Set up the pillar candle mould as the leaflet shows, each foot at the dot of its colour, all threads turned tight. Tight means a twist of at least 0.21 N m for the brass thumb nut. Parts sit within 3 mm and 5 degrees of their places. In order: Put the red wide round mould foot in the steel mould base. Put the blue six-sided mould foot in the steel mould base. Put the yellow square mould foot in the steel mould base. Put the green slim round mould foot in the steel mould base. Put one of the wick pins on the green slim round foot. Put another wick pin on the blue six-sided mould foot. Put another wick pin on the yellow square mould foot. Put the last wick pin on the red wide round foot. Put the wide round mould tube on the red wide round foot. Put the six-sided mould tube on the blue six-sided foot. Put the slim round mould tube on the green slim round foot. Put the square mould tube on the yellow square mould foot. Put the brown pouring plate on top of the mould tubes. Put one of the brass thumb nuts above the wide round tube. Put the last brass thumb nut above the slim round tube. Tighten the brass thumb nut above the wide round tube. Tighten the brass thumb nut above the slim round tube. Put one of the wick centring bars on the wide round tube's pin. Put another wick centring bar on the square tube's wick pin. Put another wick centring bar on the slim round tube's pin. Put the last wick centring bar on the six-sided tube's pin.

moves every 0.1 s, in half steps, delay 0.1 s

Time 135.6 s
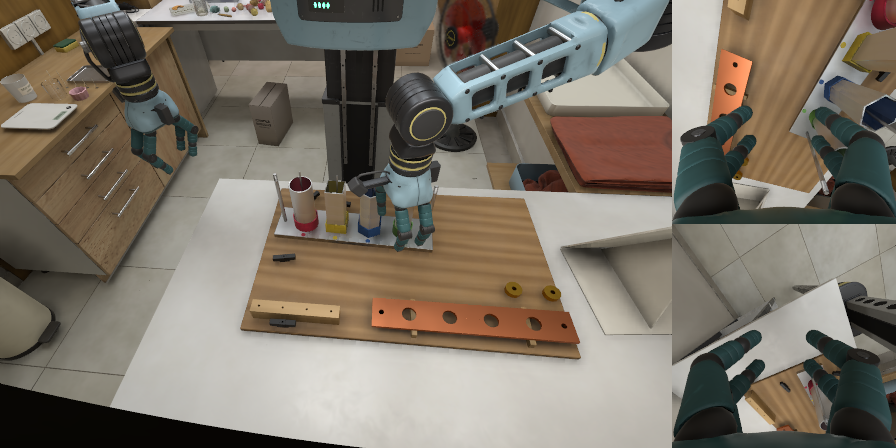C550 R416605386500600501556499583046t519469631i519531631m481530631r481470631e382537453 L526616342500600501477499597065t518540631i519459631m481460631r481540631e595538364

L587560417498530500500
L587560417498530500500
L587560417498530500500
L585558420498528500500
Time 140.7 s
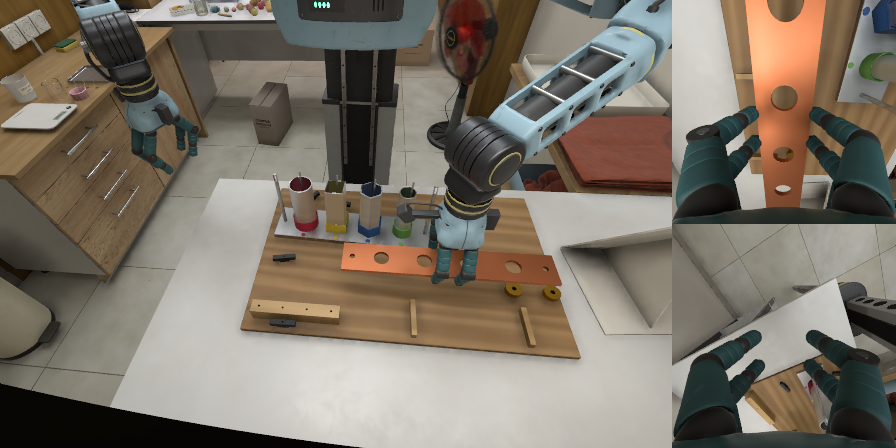C550 R416605386500600501556499583046t519469631i519531631m481530631r481470631e382537453 L540620330500600499513501599050t518533630i519467631m481467631r481533631e602539368

L422452595
L422452595
L422452595500502502500
L422452595e447478477
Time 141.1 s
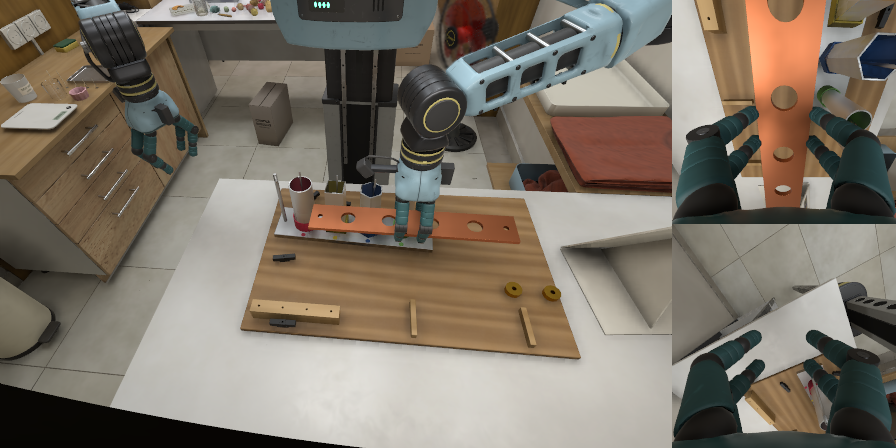C550 R416605386500600501556499583046t519469631i519531631m481530631r481470631e382537453 L527612346501600499515501599050t518533630i519467631m481467631r481533631e598537365

L421450593500504500500
L423454593
L430474586
L440496574
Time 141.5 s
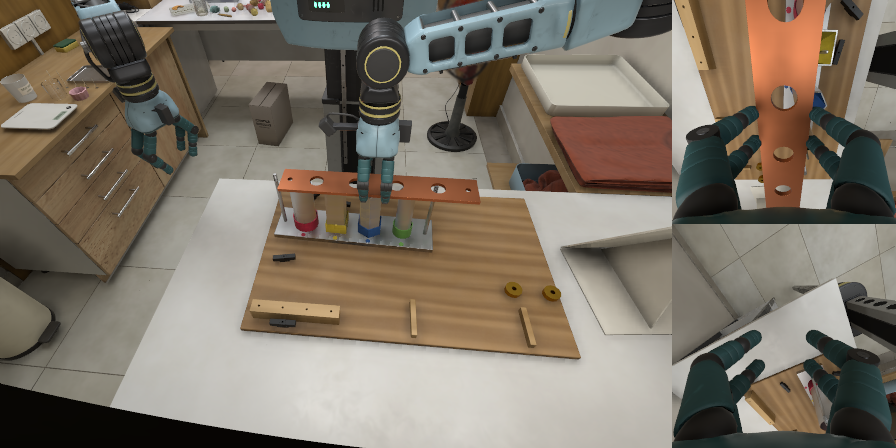C550 R416605386500600501556499583046t519469631i519531631m481530631r481470631e382537453 L513604362501600498516501599050t518533630i519467631m481467631r481533631e587533361

L462522549
L482534526
L497528509
hold
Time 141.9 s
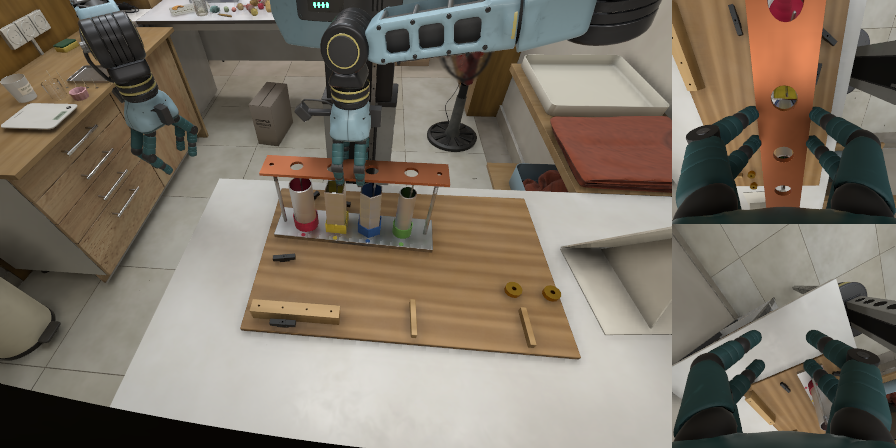C550 R416605386500600501556499583046t519469631i519531631m481530631r481470631e382537453 L505606371501600499516501599050t518533630i519467631m481467631r481533631e578535359

hold
hold
L502506502500502502500
L504514501
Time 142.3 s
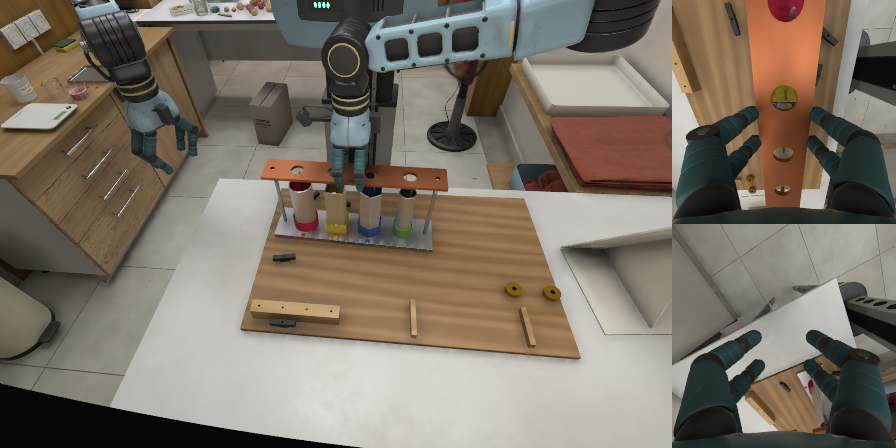C550 R416605386500600501556499583046t519469631i519531631m481530631r481470631e382537453 L505608371501600499516501599050t518533630i519467631m481467631r481533631e578536359

L504520501
L504522501500500502500
L502522502
L502522502
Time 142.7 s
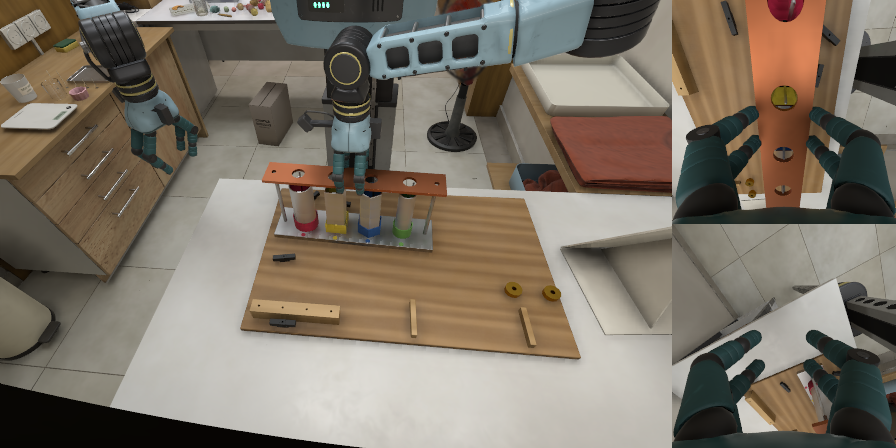C550 R416605386500600501556499583046t519469631i519531631m481530631r481470631e382537453 L505611371500600500517500599050t518533630i519467631m481467631r481533631e578537359

L502522502
L502522502
hold
hold
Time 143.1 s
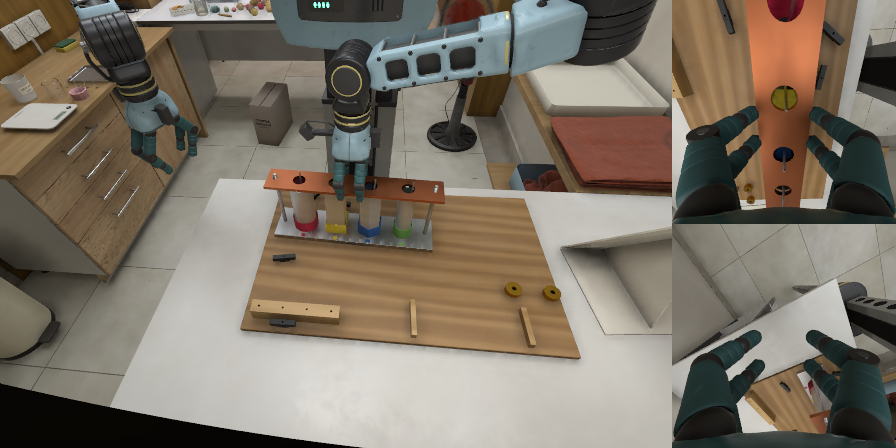C550 R416605386500600501556499583046t519469631i519531631m481530631r481470631e382537453 L505615371499600500517500599050t518533630i519467631m481467631r481533631e578540359

hold
L502500502t500488498i500520496m500520496r500481496
L502498502t500496499i500507499m500507499r500493499
Lt500501500i500499500m500499500r500501500
Lt500503500i500497500m500497500r500503500
Lt500505500i500495500m500495500r500505500
Lt500507500i500493500m500493500r500507500
Lt500505501i500495500m500495500r500505500
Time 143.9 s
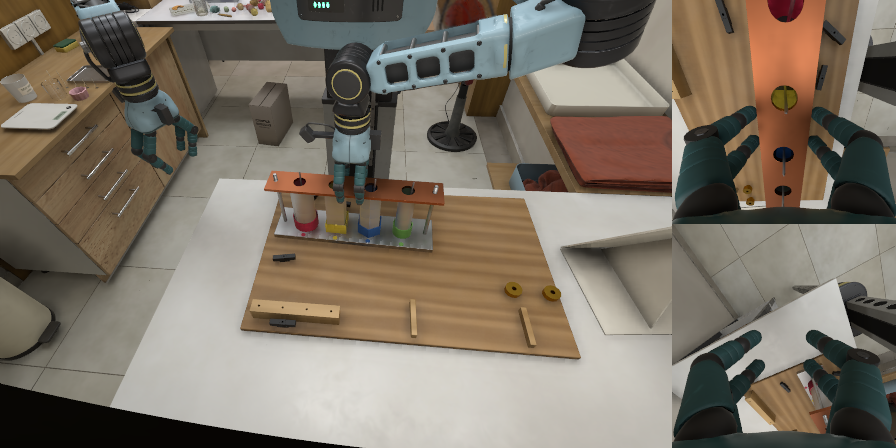C550 R416605386500600501556499583046t519469631i519531631m481530631r481470631e382537453 L505616371499600500517501599056t518536630i519464631m481464631r481536631e578540359

hold
hold
Lt500499500
L504500501
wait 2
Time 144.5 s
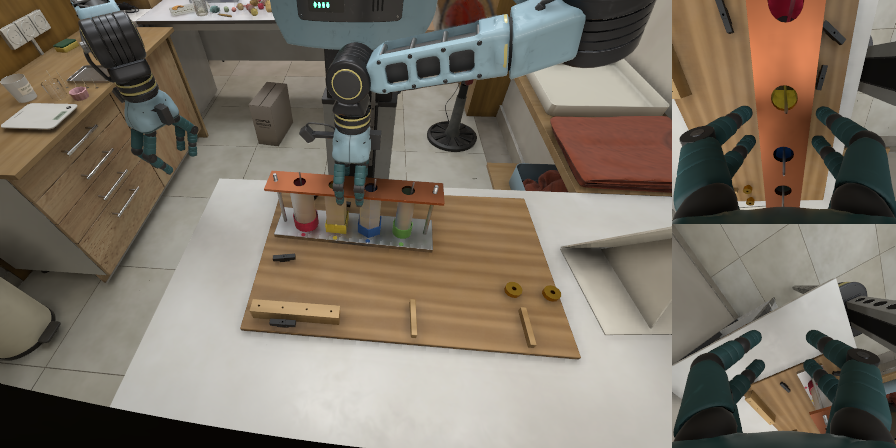C550 R416605386500600501556499583046t519469631i519531631m481530631r481470631e382537453 L505616371499600500517501599065t518541631i519459631m481459631r481541631e578540359

hold
L502476502
L506450501500498500500t500494500i500506500m500506500r500494500
L519422493500488500500t500488500i500512500m500512500r500488500
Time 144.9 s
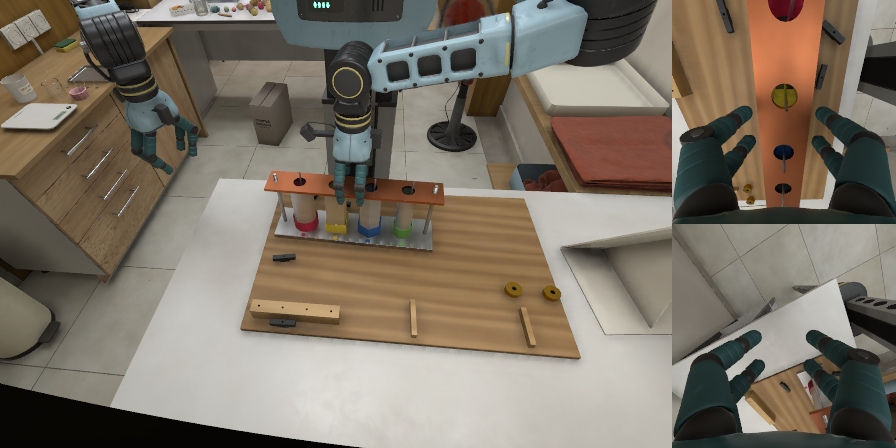C550 R416605386500600501556499583046t519469631i519531631m481530631r481470631e382537453 L505614371499600499517501599065t518540631i519459631m481459631r481541631e578540359

L538414483500476500500t500488500i500512500m500512500r500488500
L565432466500456500500t500488500i500512500m500512500r500488500
L587462454500440500500t500489500i500512500m500512500r500488500
L604494443502428500500t500497499i500505499m500505499r500495499e596492540
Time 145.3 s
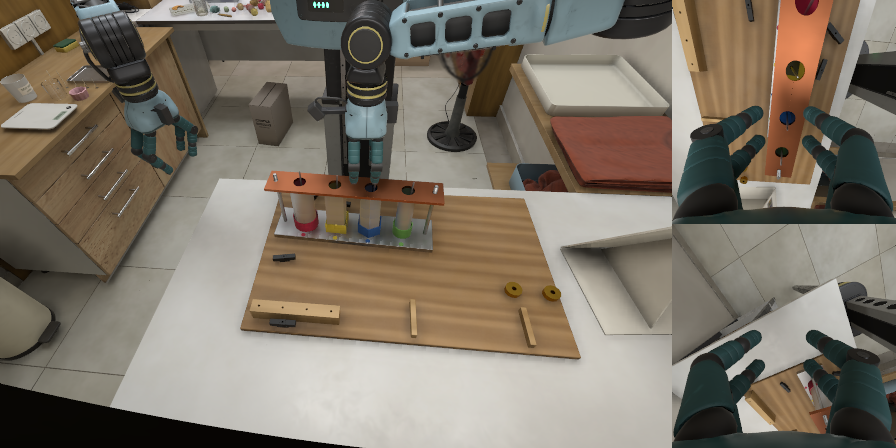C550 R416605386500600501556499583046t519469631i519531631m481530631r481470631e382537453 L512601367499600499500501600038t518526631i519472631m481472631r481528631e586533360

L609516442502424500500t500491498i500513497m500513497r500487497
L611528439502424498500t500498499i500503499m500503499r500497499
L611532439500424498500t500492498i500511497m500511497r500490497
L611534439500424498500t500502501i500498501m500498501r500503501
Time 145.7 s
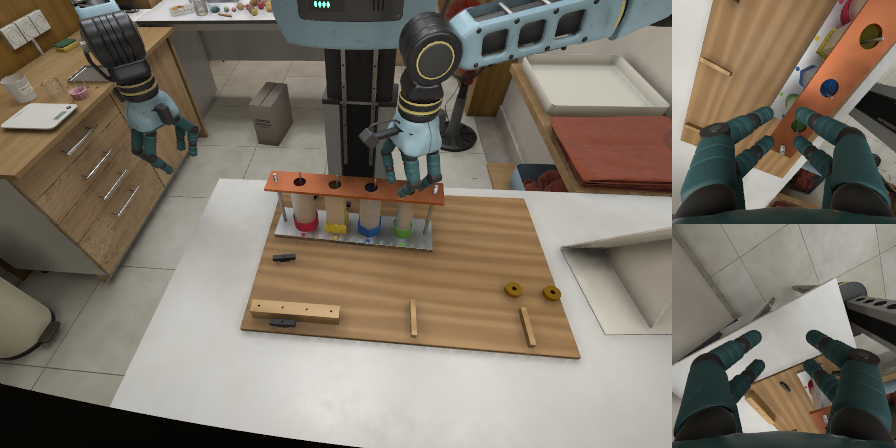C550 R416605386500600501556499583046t519469631i519531631m481530631r481470631e382537453 L530604357499600500457499590021t518519630i519481630m481481630r481518630e603533368

L611534441500422498500t500496500i500506499m500507499r500494499
L609534442500422498500t500503502i500496502m500496502r500503502
L609534440500424498500
L609534440500424498500
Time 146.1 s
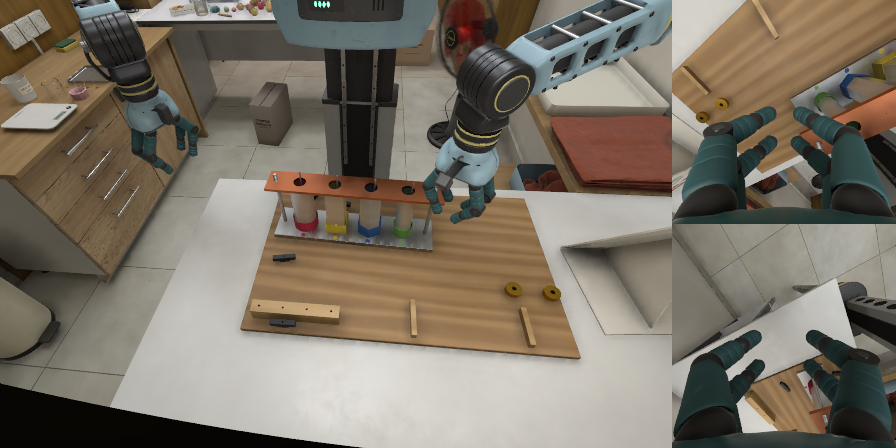C550 R416605386500600501556499583046t519469631i519531631m481530631r481470631e382537453 L549610346499600500421499562018t518518631i519483630m481484630r481516630e615536378

L609534440500424498500t500501500
L606542444498428498500
L600554446498432498500
L585570454498442498500e500510500
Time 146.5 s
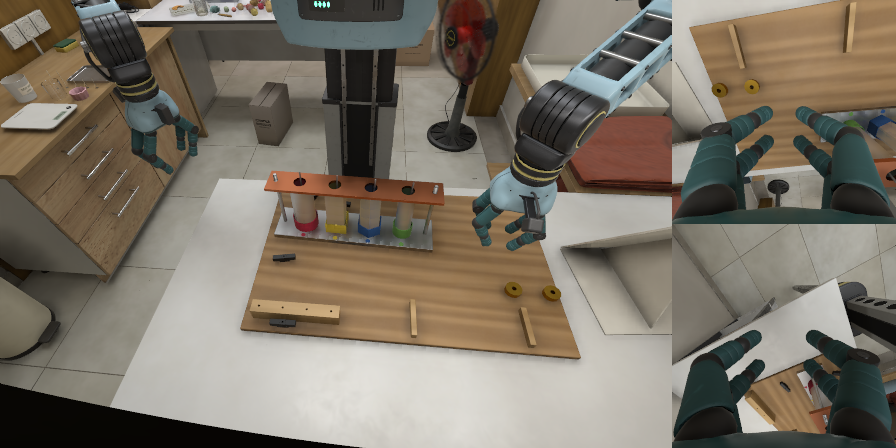C550 R416605386500600501556500583046t519469631i519531631m481530631r481470631e382537453 L567616335499600500402499522023t518520631i519481631m481480631r481519631e621538384

L568584461500452498500e490514488
L548594473498466498500
L530596485498478498500
L515582495
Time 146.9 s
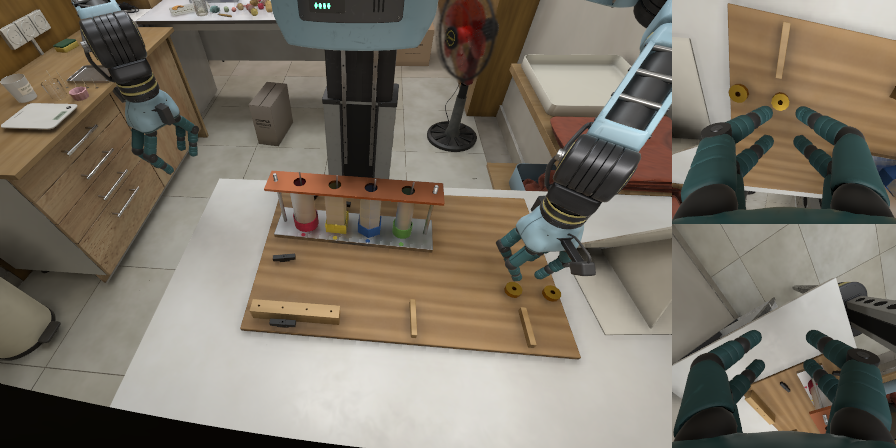C550 R416605386500600501556500583046t519469631i519531631m481530631r481470631e382537453 L579631329500600501400500494023t518520631i519480631m481480631r481519631e620541384

L506564499
L500538502498500500500
hold
hold
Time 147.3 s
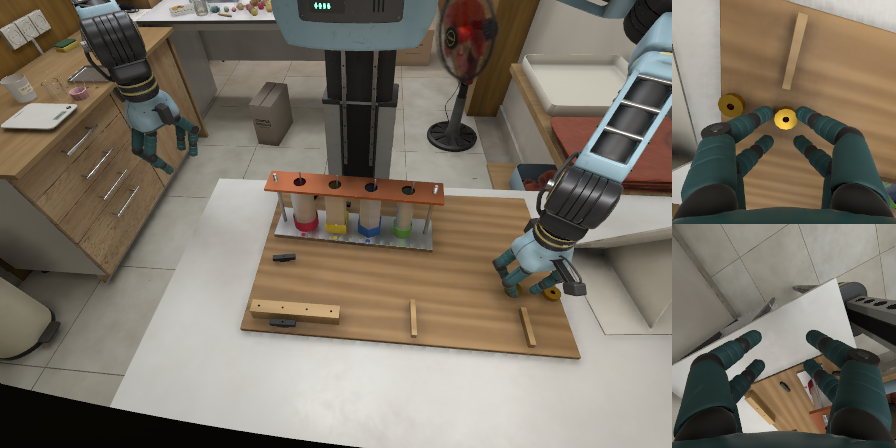C550 R416605386500600501556500583046t519469631i519531631m481530631r481470631e382537453 L580642328500600501400500491023t518520631i519480631m481480631r481519631e617545381

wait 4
L498498500
hold
hold
hold
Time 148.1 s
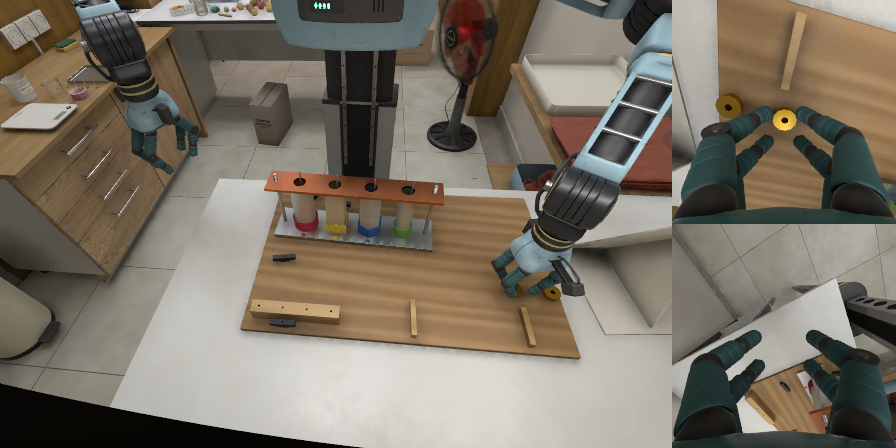C550 R416605386500600501556500583046t519469631i519531631m481530631r481470631e382537453 L580642328500600500400500491023t518520631i519480631m481480631r481519631e617545381

L500510502
L500522502t500495500i500505500m500505500r500496500
L500530502
L500526500t500495500i500505500m500505500r500496500
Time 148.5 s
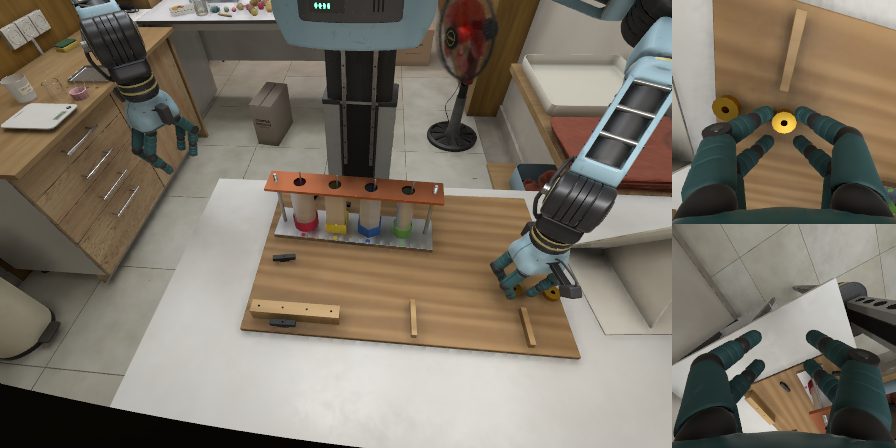C550 R416605386500600501556500583046t519469631i519531631m481530631r481470631e382537453 L580644328500600500400500491019t518517631i519482631m481482631r481518631e617546380

L500518500t500497499i500505499m500505499r500495499
L500508502t500499500i500501500m500501500r500500501
Lr500499500
Lt500496500i500503500m500504500r500496500
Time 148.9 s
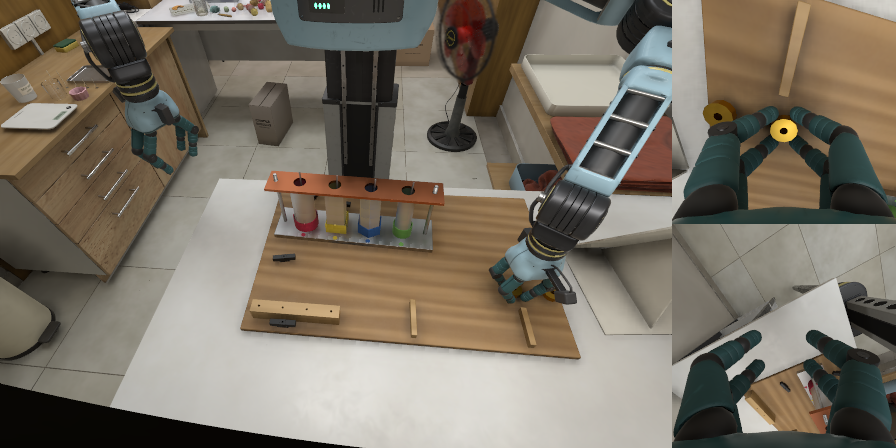C550 R416605386500600501556499583046t519469631i519531631m481530631r481470631e382537453 L580647328500600500400500491011t518514631i519486631m481486631r481514631e615548379

Lt500498499i500504499m500504499r500496499
Lt500497500i500503500m500503500r500496500
Lt500498499i500503499m500503499r500497499
Lt500496498i500506497m500507497r500493497
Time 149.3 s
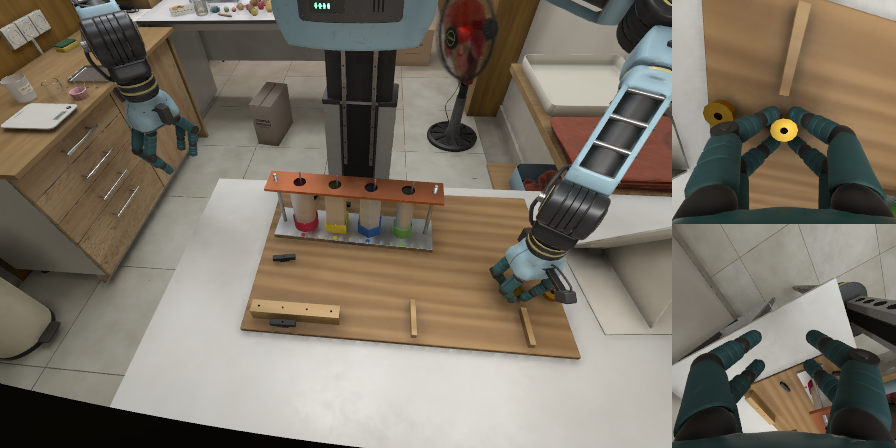C550 R416605386500600501556500583046t519469631i519531631m481530631r481470631e382537453 L580647328500600500400500491007t518512631i519488631m481488631r481512631e615548379

hold
L500496502t500496499i500507498m500507498r500493498
L500488502m500505498
L500480502r500495498
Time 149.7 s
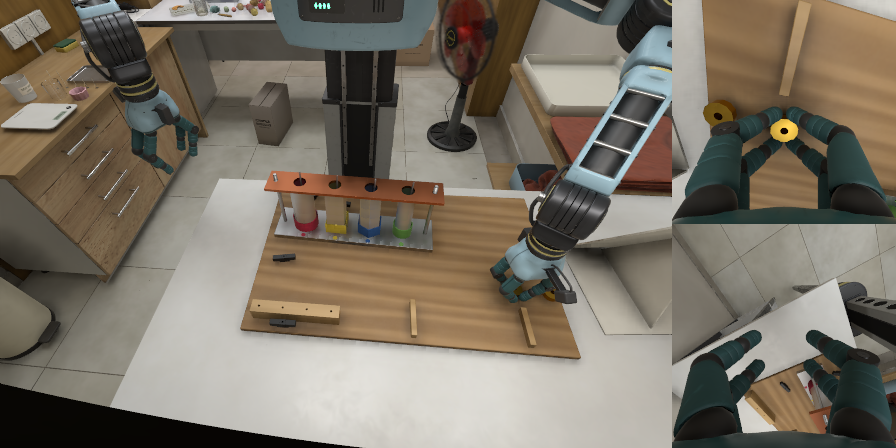C550 R416605386500600501556499583046t519469631i519531631m481530631r481470631e382537453 L580647328500600500400500491003t519510630i519491630m481491630r481509630e615548379

L500476502t500496499m500505498
L500476502r500494498
L500482502
hold
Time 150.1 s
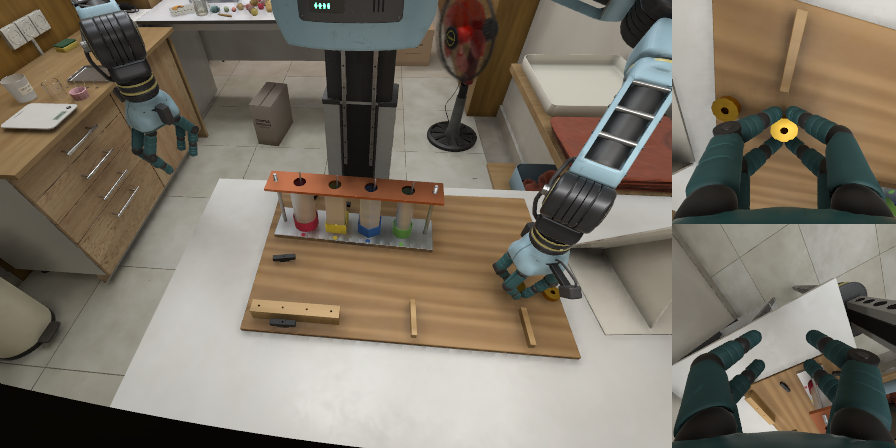C550 R416605386500600501556499583046t519469631i519531631m481530631r481470631e382537453 L580643328500600500400500491002t519509630i519491630m481491630r481509630e617546380

hold
hold
L498474502
L492448503
L481418509
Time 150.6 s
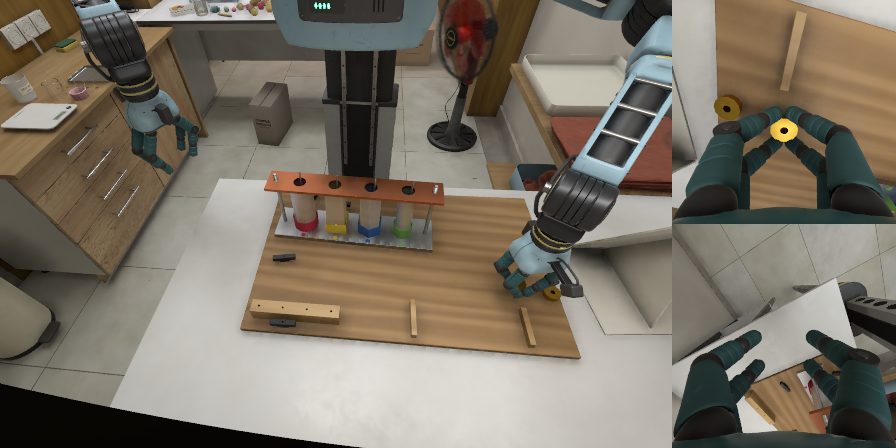C550 R416605386500600501556499583046t519469631i519531631m481530631r481470631e382537453 L580642328500600500400500491002t519509630i519491630m481491630r481509630e617546381

L466406516
L446406526
L425416534
L404436544e484478478
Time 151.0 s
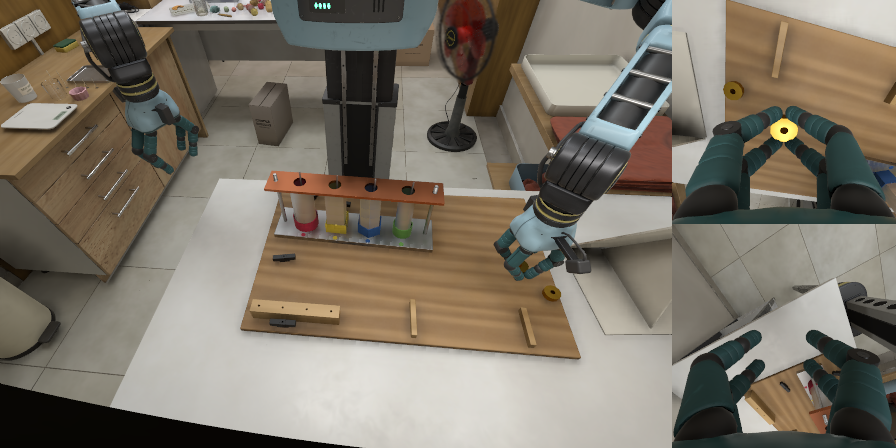C550 R416605386500600501556499583046t519469631i519531631m481530631r481470631e382537453 L575627330500600499400500491002t519509630i519491630m481491630r481509630e620541384

L391452550
L382464554
L380470554500500500500
L378470554
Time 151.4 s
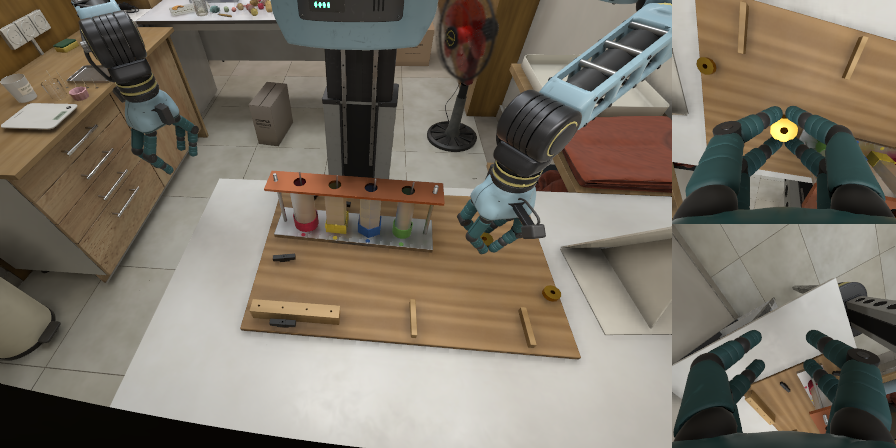C550 R416605386500600501556499583046t519469631i519531631m481530631r481470631e382537453 L557618338500600500400500491002t519509630i519491630m481491630r481509630e617538379

L380472556
L380472556
L380474556e419492445
L380472556
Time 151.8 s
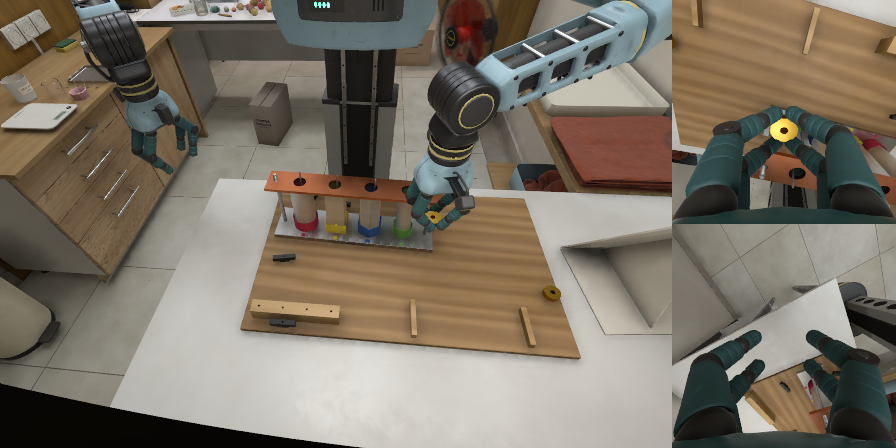C550 R416605386500600501556499583046t519469631i519531631m481530631r481470631e382537453 L536613347501600499400501491002t519509630i519491630m481491630r481509630e606538370

L380472556i501506497m501505498
L382472556
L380472556
L382472554498500502500
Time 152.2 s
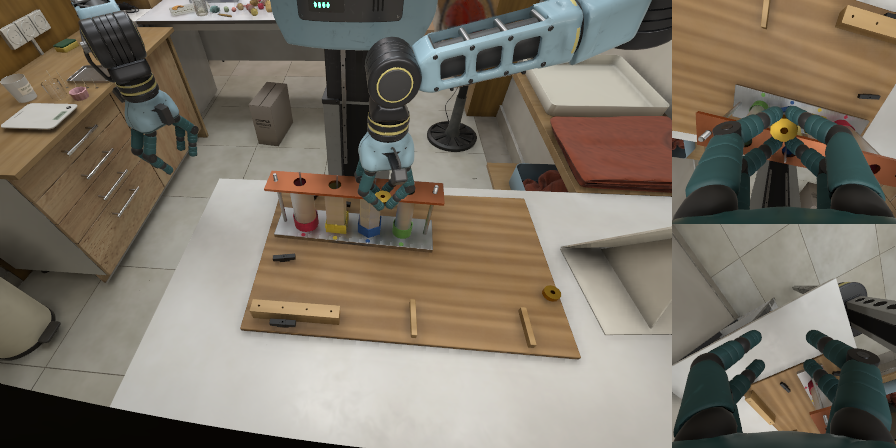C550 R416605386500600501556499583046t519469631i519531631m481530631r481470631e382537453 L515608356501600499400501491002t519509630i519491630m481491630r481509630e589537362

L380472554
L382472556
L382472556
L382472556
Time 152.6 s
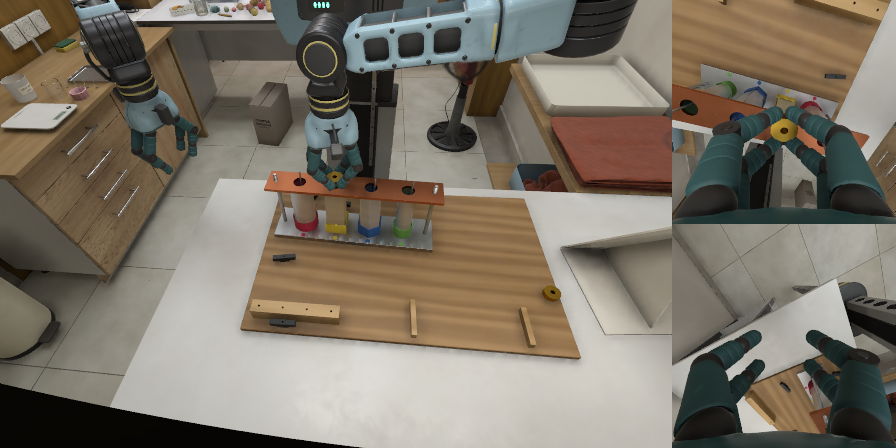C550 R416605386500600501556499583046t519469631i519531631m481530631r481470631e382537453 L494604366501600499400501491002t519509630i519491630m481491630r481509630e569537358

L384476553
L395492549
L412510542
L444530526
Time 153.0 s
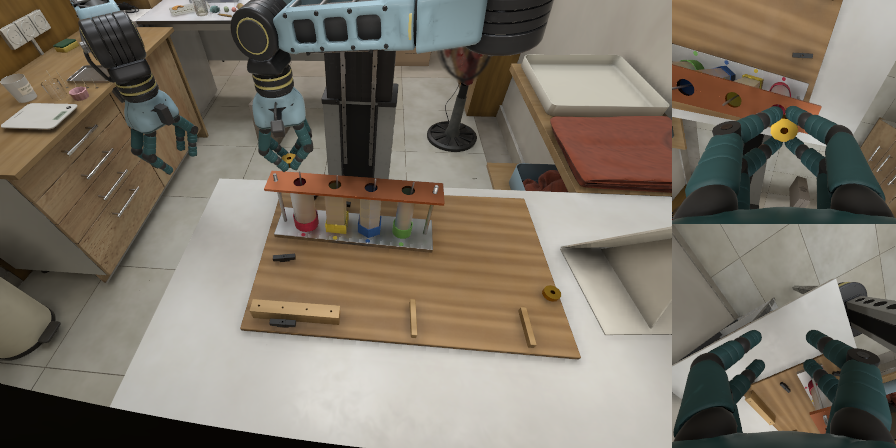C550 R416605386500600501556499583046t519469631i519531631m481530631r481470631e382537453 L474600375501600499400501491002t519509630i519491630m481491630r481509630e548536360

L474538513
L494532503
Li501505498m501505498r501494497
Li501505498m501505498r501494497
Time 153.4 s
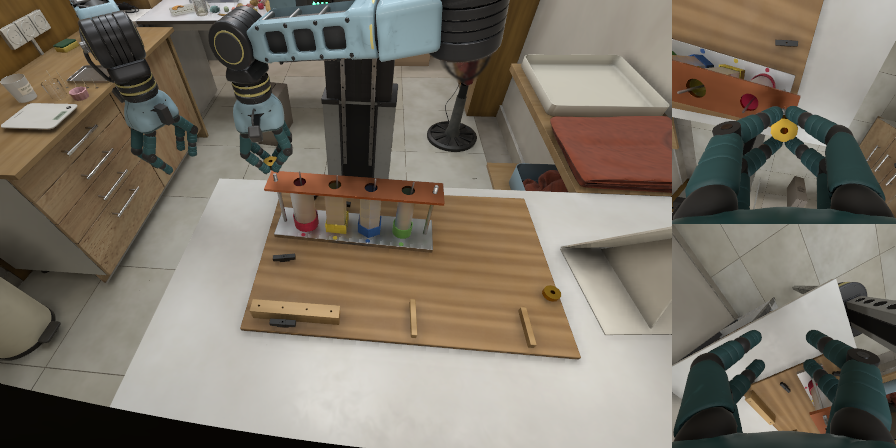C550 R416605386500600501556499583046t519469631i519531631m481530631r481470631e382537453 L466605378501600499400501491002t519509630i519491630m481491630r481509630e540540363

Li501505498m501505498r501494497
Lt499497499i501505498m501505499r501495498
Li501506498m501505499r501495498
Li501506498m501505499r501495498
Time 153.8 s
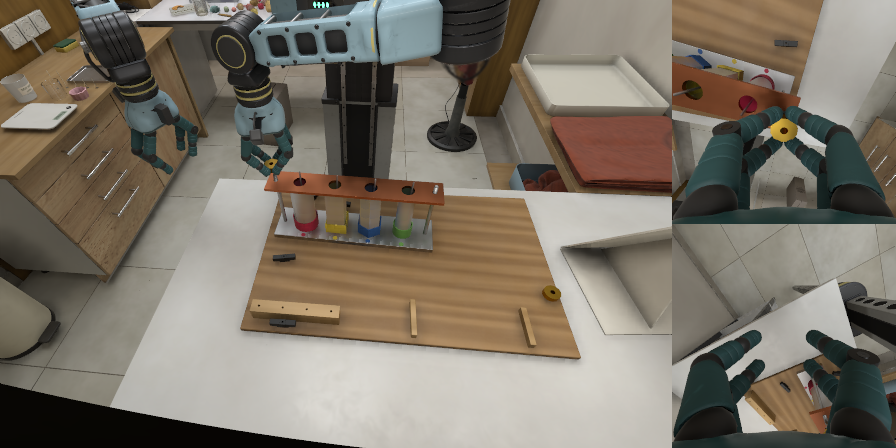C550 R416605386500600501556499583046t519469631i519531631m481530631r481470631e382537453 L466606378500600499400500491002t519509630i519491630m481491630r481508630e540540363

L506498501i501506498m501505498r501495498
Li501506498m501505498r501495498
Li501505498m501505498r501495498
Li501505498m501505498r501496498
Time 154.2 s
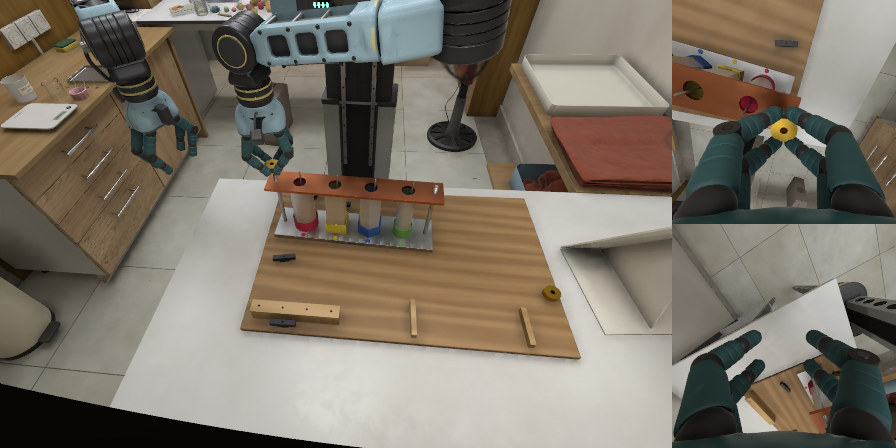C550 R416605386500600501556499583046t519469631i519531631m481530631r481470631e382537453 L466606378500600499400500491002t519509630i519491630m481491631r481508630e541540363

Li501505498m501504498r501496498
Li501505498m501504498r501496498
Li501504498m501504498r501496498
L504502501i501505498m501505498r501495498
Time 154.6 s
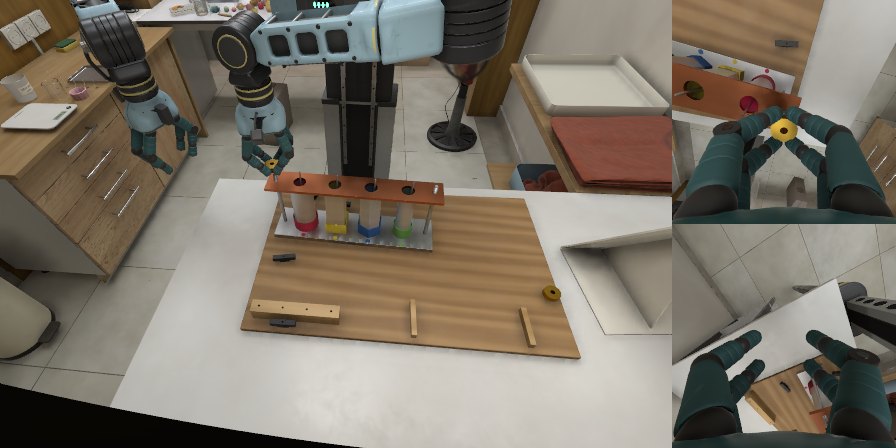C550 R416605386500600501556499583046t519469631i519531631m481530631r481470631e382537453 L466606378500600499400500491002t519509630i519491630m481491630r481509630e541540363

L504510501i501506498m501505498r501495498
L504516501i501506498m501505498r501495498
L502520502i501506498m501505498r501495498
L502520502i501506498m501505498r501495498
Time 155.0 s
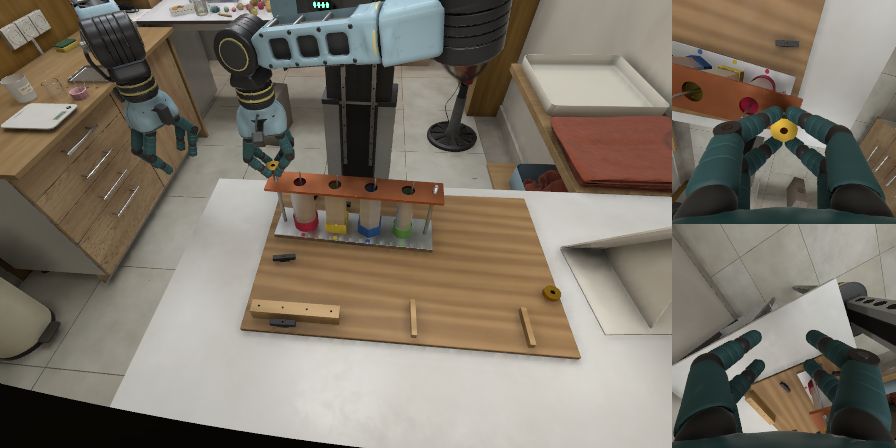C550 R416605386500600501556499583046t519469631i519531631m481530631r481470631e382537453 L466608378500600499400500491002t519509630i519491630m481491630r481509630e541540363

L502520502i501505498m501505498r501495498
L502514502i501505497m501505498r501495498
L502508502i501505497m501505498r501495498
Li502505497m502505498r501495498
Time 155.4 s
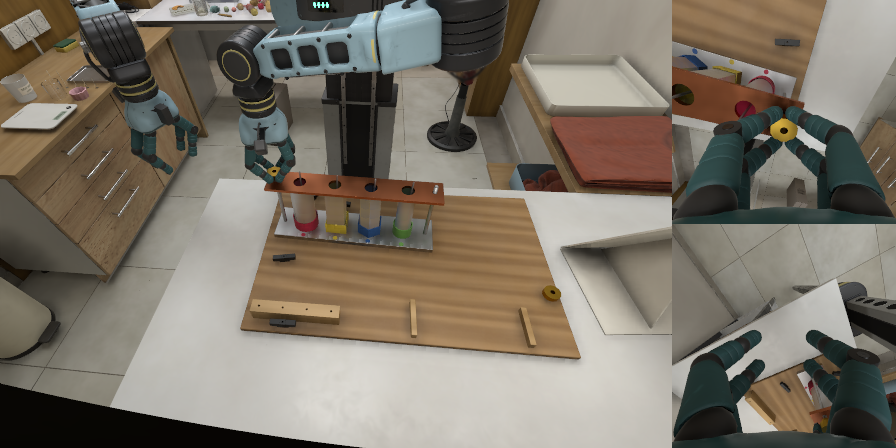C550 R416605386500600501556499583046t519469631i519531631m481530631r481470631e382537453 L466611378500600499400500491002t519509630i519491630m481491630r481509630e540542363

Li502505498m502505498r502495498
Li502505498m502505498r502495498
Lt499496498i502505498m502505498r502495498
Lt500498499i501503499m501503499r501497499
L502498502t500501500i500501500m500499500r500501500
Lt500502500i500498500m500498500r500502500
Lt500504500i500496500m500496500r500504500
L502498502t500509500i500491500m500491500r500508500
Lt500510500i500489500m500490500r500510500
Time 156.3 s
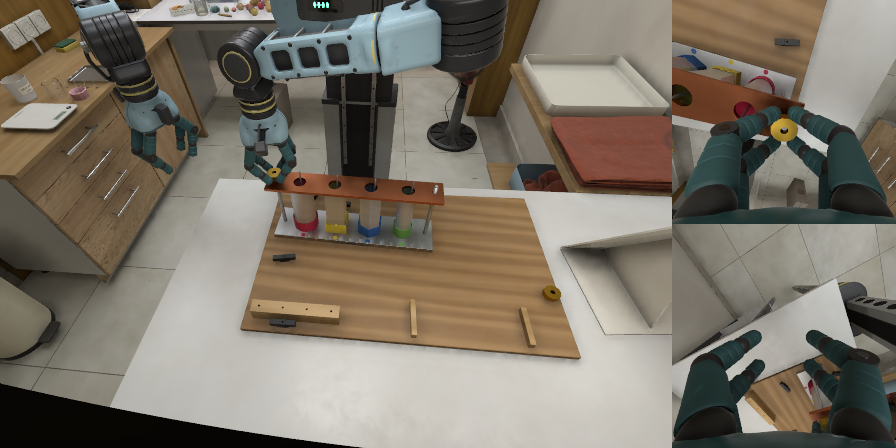C550 R416605386500600501556499583046t519469631i519531631m481530631r481470631e382537453 L466611378500600499400500491008t519512630i519488630m481488630r481512630e540542363

Lt500507501r500509501
Lt500502501i500497501m500497501r500504501
L504484501
L506458501t500499500r500499500
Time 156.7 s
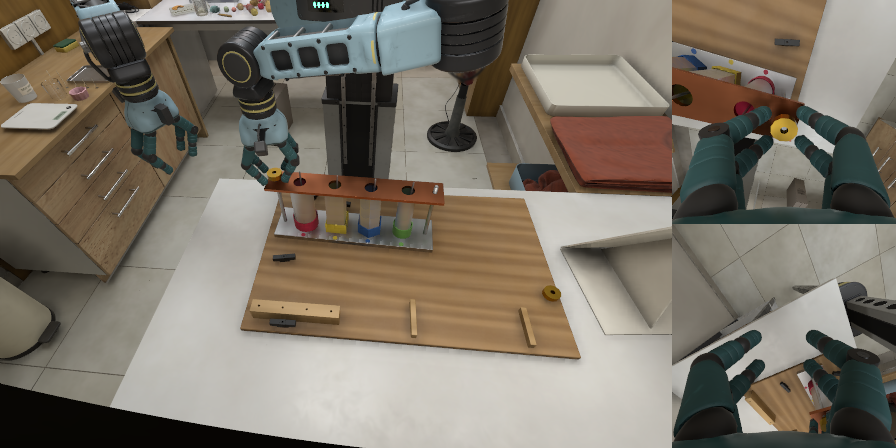C550 R416605386500600501556499583046t519469631i519531631m481530631r481470631e382537453 L466611378500600499400500491025t519520631i519479631m481480631r481520631e540542363

L525440493500498500500r500499500
L557438480500496500500
L591458465500494500500
L616484457500494500500
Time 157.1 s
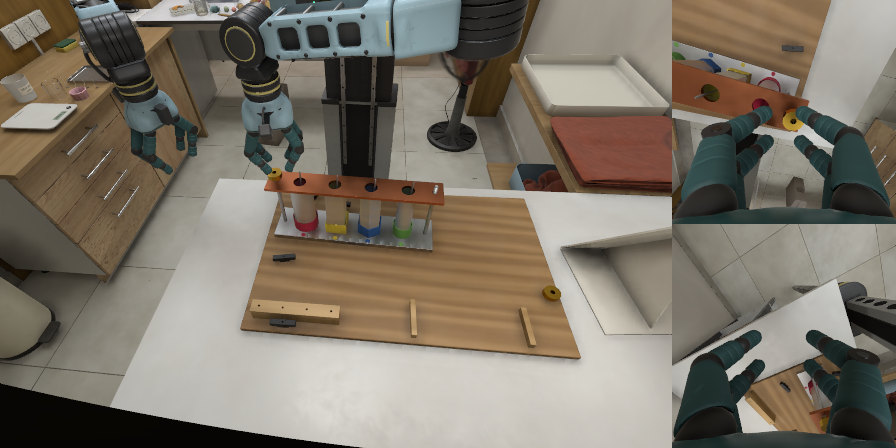C550 R416605386500600501556499583046t519469631i519531631m481530631r481470631e382537453 L472602376500600499401499489023t519520631i519480631m481480631r481520631e545538362

L629506450500494500500
L633518450502494498500e626496492
L633522450502492498500e628494501
L634520452502492498500
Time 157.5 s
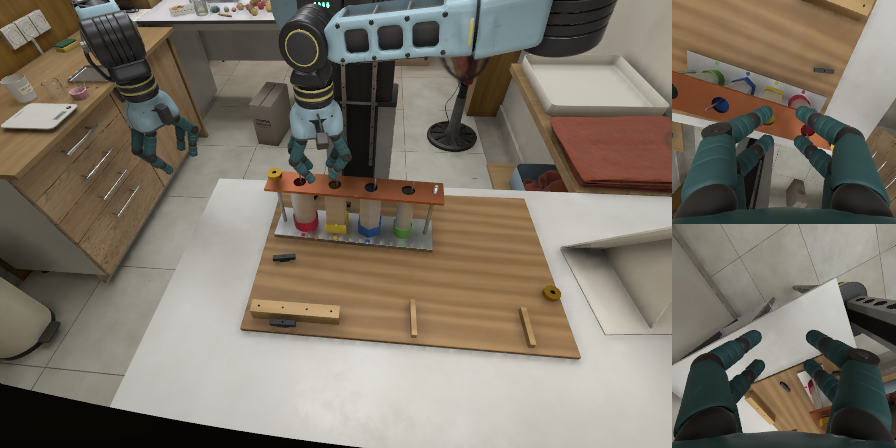C550 R416605386500600501556499583046t519469631i519531631m481530631r481470631e382537453 L493603367499600499401499486023t519520631i519480631m481480631r481520631e566536358

L634520452502492498500
L635520449502494498500
L635522449500492498500
L635522449500492498500
